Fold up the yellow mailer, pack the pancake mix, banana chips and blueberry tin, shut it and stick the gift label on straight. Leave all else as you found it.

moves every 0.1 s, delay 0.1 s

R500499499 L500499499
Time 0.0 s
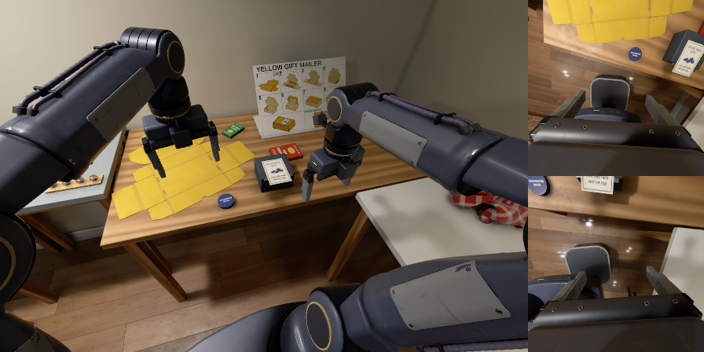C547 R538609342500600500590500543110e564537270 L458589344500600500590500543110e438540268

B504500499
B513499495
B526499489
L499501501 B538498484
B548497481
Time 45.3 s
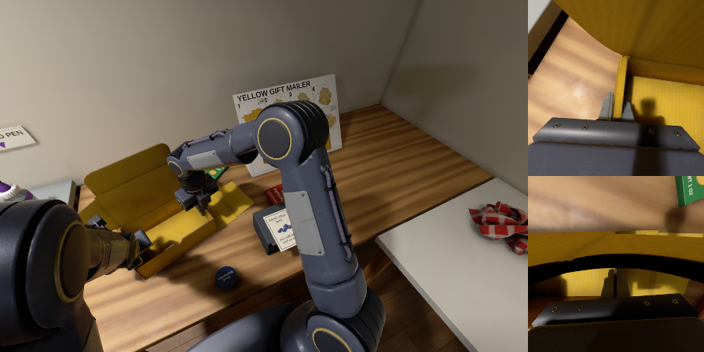C547 R451653355499600500571500570003e510552324 L406655323466586538573499569010e452540267

hold
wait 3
R500500499500499500513 L499506499500501502490
R500500499500499500519 L499502500500504502500
L500501500500505502500
hold
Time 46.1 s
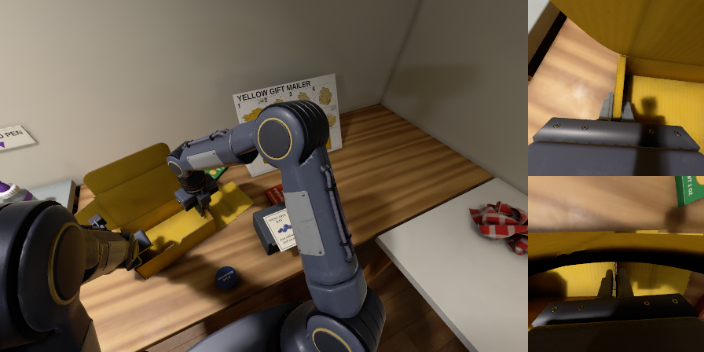C547 R451653355499600500571500570018e510552323 L406655323467586538575500566010e452539266

hold
R500496499
R501482499499500500500
R503466498
R508458499499501502500
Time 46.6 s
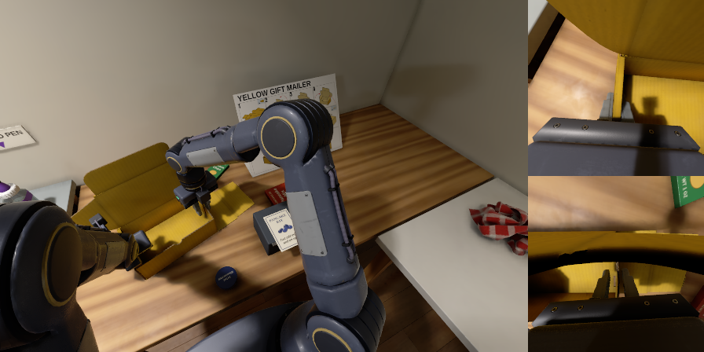C547 R452647355499600500571501570022e511551322 L406655323467586538576500565009e452539266

R513461500499502504478 L499501500
R524469503497504509500 L493501501501503500500
R533478505494506513500 L487501503501506500500
R539489509493508515500 L485500503501508501500
R540498511493508515500 L485500504501508501500
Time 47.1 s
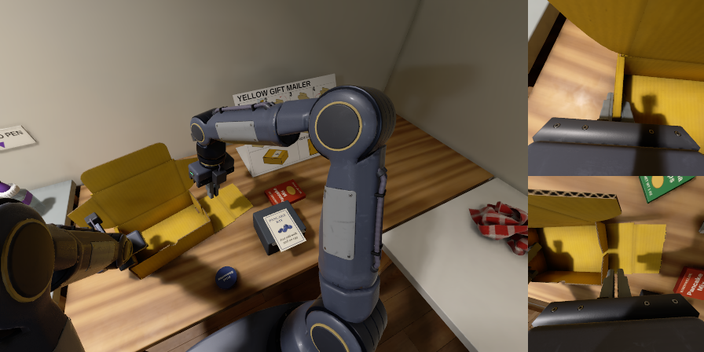C547 R463631357483598494575517564000e529543317 L402655324469586540580500561009e446539266

R539505514493508515500 L485500504500508500500
R537510516493508516500 L485500504501507500500
R533516516494508515500 L491499502503504497500
R529523516494508515500 L496498500505501494500
R518532512494507513500 L498498498506500492500
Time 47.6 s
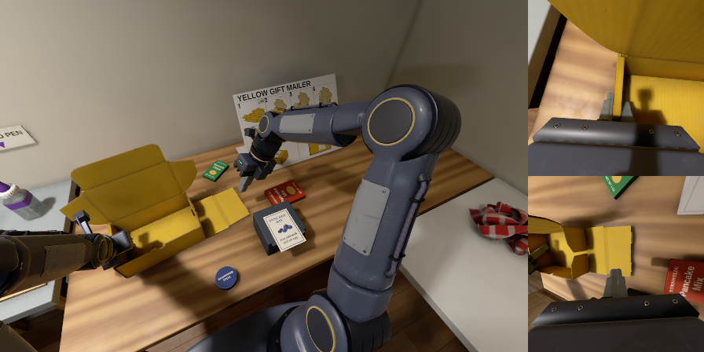C547 R483636365455588487574545549000e548544317 L396655326476586545586496551009e430538262

R505537505496505511500 L499498498506500491500
R485525492498503506500 L499497499505500491500
R471509482 L500497499504500492500
R471497483 L500500499501500499500
R479493488 L501502499497500507500
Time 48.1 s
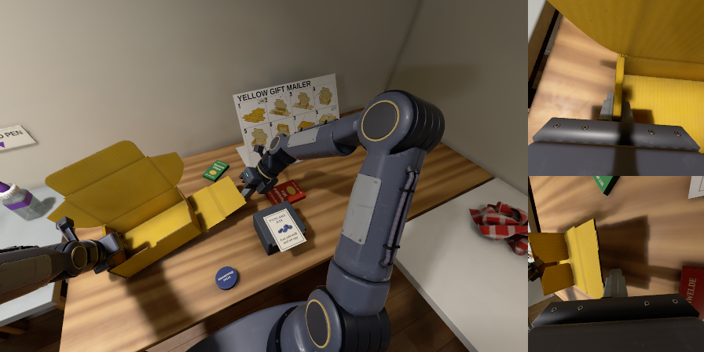C547 R478648363443581486571558541000e551550325 L395654326488584552584481551009e413540252

R484485493 L503503501494500511500
R483476493500500500520 L502502501493500513500
R481474495 L501502500495500510500
R482479497500500500540
R480483497
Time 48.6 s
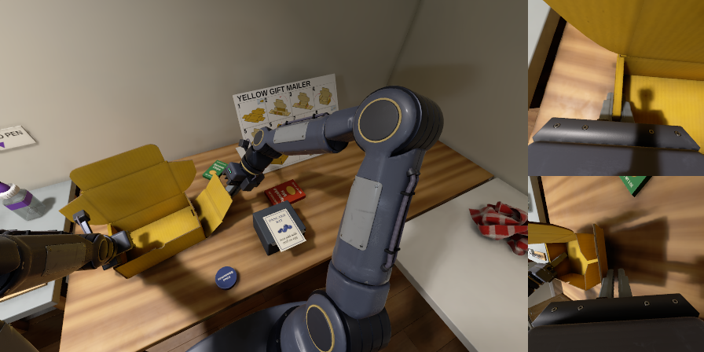C547 R468638360443581486571557541015e547547321 L396655326474586544586499552009e431538262

R478487496500500500527
R474491494
R472493492
R470496490501500501500 L500502500
R471500490502501501500
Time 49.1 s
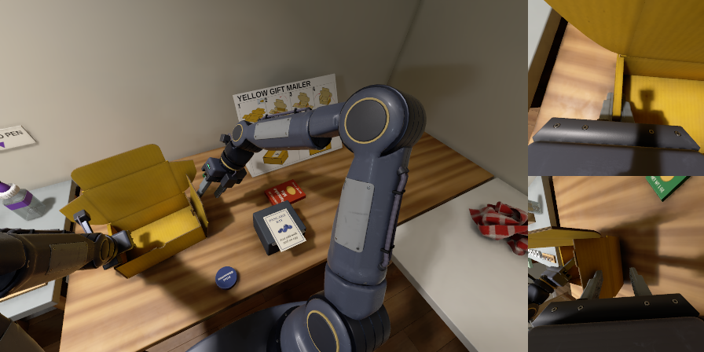C547 R455633357443581486571557542049e541546321 L396655326474586544585499552009e432538263

R475505491
R479510491501502501500
R482515493502502502500
R485518494
R490517497503502500500
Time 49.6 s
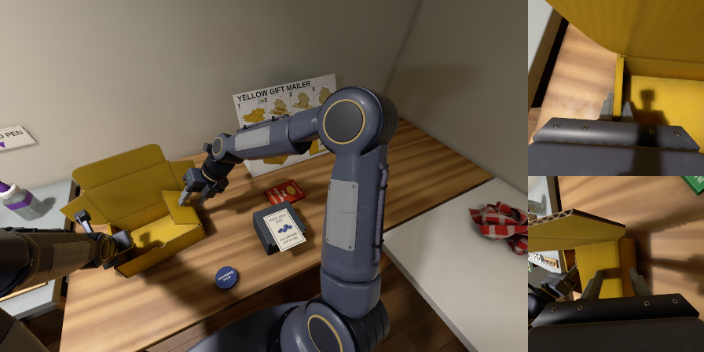C547 R443638353441580489570558542049e534547324 L396655326473586544585500553009e433539264

R493515499504502498500
R495512500507502494500
R496510501511502489500
R496507501513502487500
R497506502515503487500
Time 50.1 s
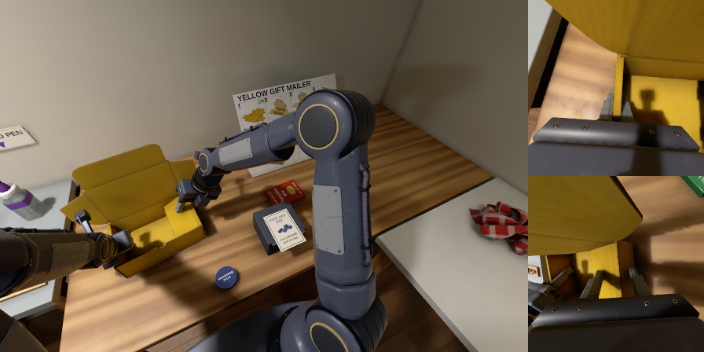C547 R440645353450587501577544546049e525547322 L396655326473586544585500552009e433539264

R497507503516503487500
R497510503517502488500
R499512504518502488500
R503513505519502489460
R505512506516501493460
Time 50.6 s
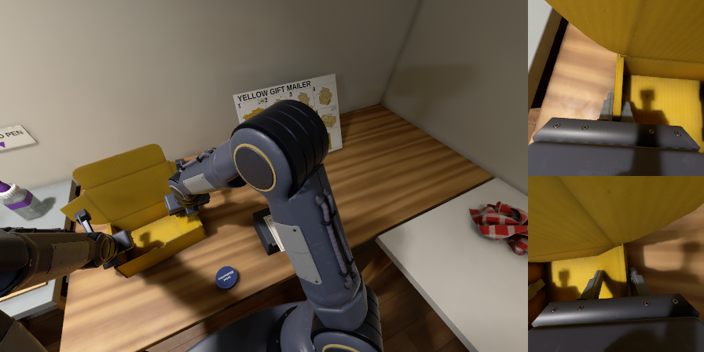C547 R438649355470590531585511551049e504543304 L396655326474586544585500552009e433539264

R507510507511501498460
R508506507506501500500
R507503505502500500460
R506501503501500499468
hold
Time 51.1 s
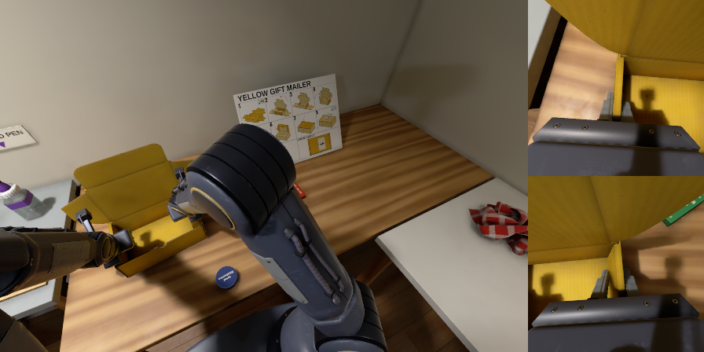C547 R440653357472586543586502552022e494545293 L396655327474586544586500552009e433539264

hold
hold
R501507500500501499497
R502510500
R502513500
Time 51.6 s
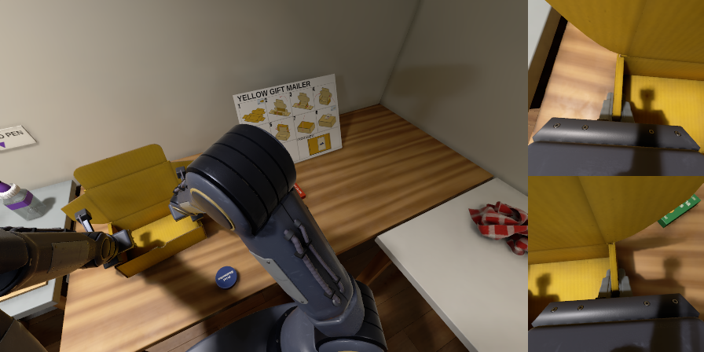C547 R441652358473586544586500552009e493545293 L396655327474586544586500552009e432539264

R502516500
R502518500499501500506
R503517500499501500506
hold
hold
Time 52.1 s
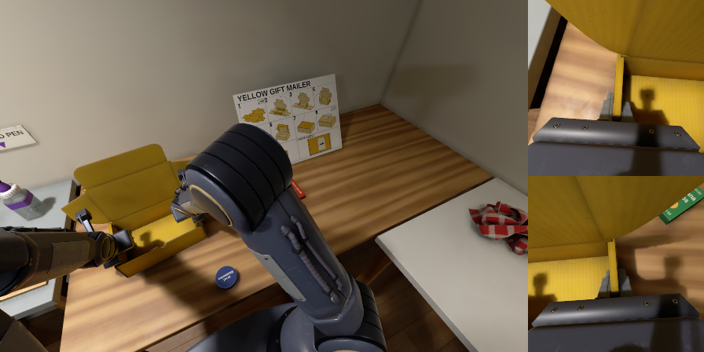C547 R441655358473586543585501552010e493546295 L396655327474586544586500552009e432539264

hold
R501503500501501500516 L500499498501501501517
R501497500501501500523 L500497498501501501523
R500495500 L500496499
L501496499
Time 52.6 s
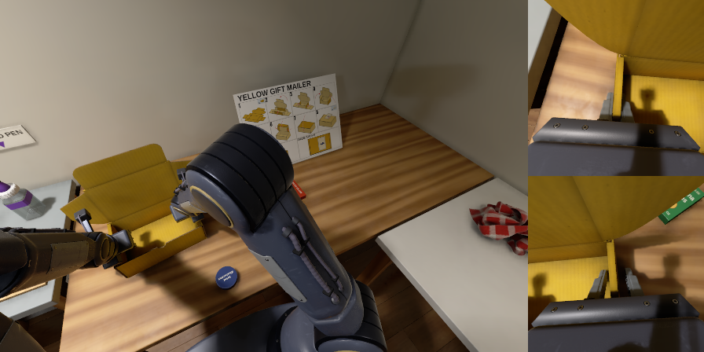C547 R442654358474586543586500551033e493545294 L396654326474586544586500552011e433538263

hold
R500499499 L501499499500500500500
hold
R501497498 L501496499499500499500
R504489494497500498500 L504479495494499496500
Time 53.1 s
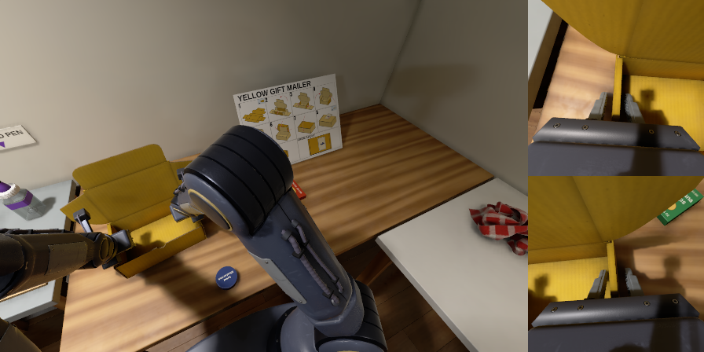C547 R442654357474586544586500551033e493545293 L396654326474586544586500551032e433538262

R507479489493500496500 L507460489487499492500
R508475487492499496500 L510454481481499489500
R509475488492499495500 L514457475477501487538
R515469487486500491500 L529469476479508488500
R521462486479500487540 L544484481486515492500
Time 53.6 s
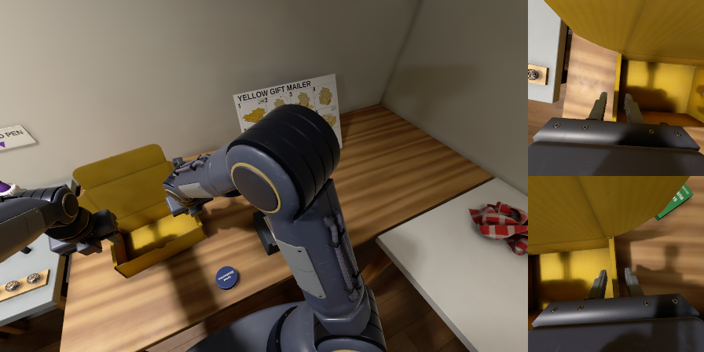C547 R446642352481593532586500552033e504540295 L401634318490598517586500551032e426534245

R532460493480494487540 L554494486493523496500
R540467501486486491540 L556501489498528499500
R545475510492478496540 L557504489501531500500
R548481516497472499540 L557504489502532499500
R549489518500470501540 L556504490501532499500
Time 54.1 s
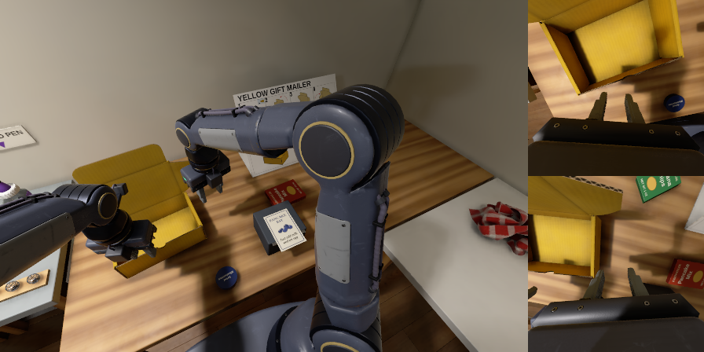C547 R465625352493600505570501571049e522537302 L430633311500600510600499504037e427533239

R548497519501470501540 L555504490501531500500
R548505521501470501527 L556504490502531499500
R546511522500469501500 L556504490502531499500
R545514522500469501500 L555504490502530499500
R546514522501469501500 L552504490501529499500
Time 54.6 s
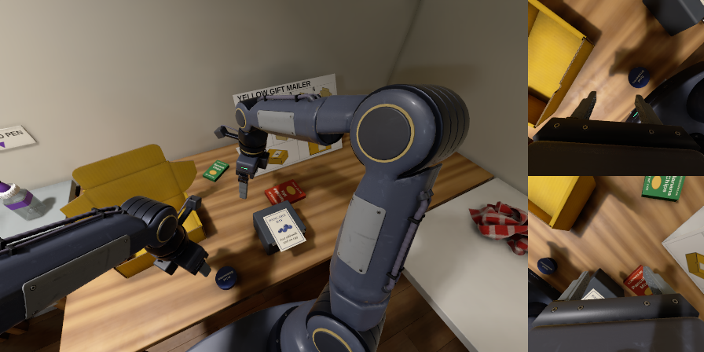C547 R491626364489599500520502598098e539537305 L460635306507599511585500448070e430533239

R545514521501470501500 L533502493501519499500
R545514521501470501500 L512500497
R544514520501470501500 L501500499
R543514520501471501500
R529509513501480501500 L499500499500500500500
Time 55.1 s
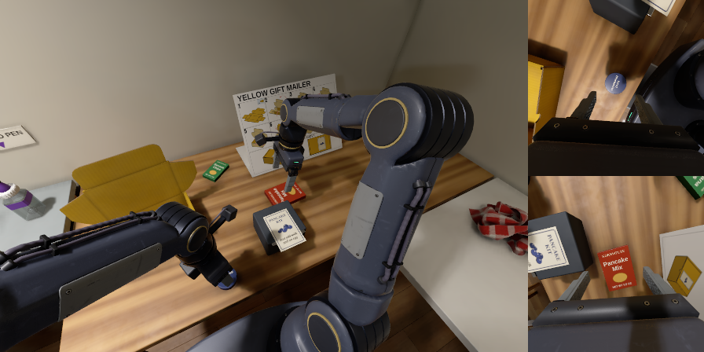C547 R515634376488599495465501594098e546541312 L472636304510599510571500430070e433533243

R511503504
hold
L499499499
hold
hold
hold
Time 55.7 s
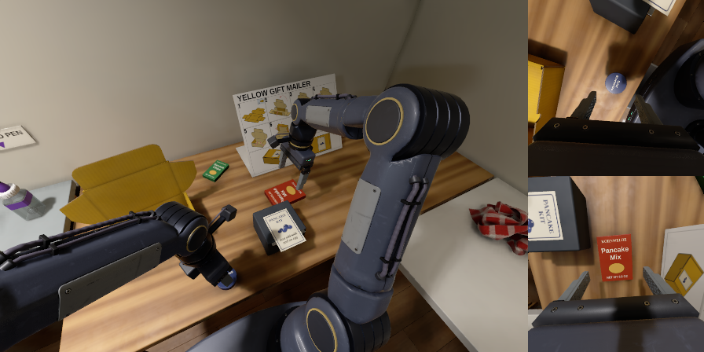C547 R520636378488599494454500589098e547543314 L472636304510599510571500430070e433533243

R499498498
hold
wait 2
R497518498e493503508 L502519501
R495537497499500500496e489508517 L504538503500500501496
R495543497 L504543504
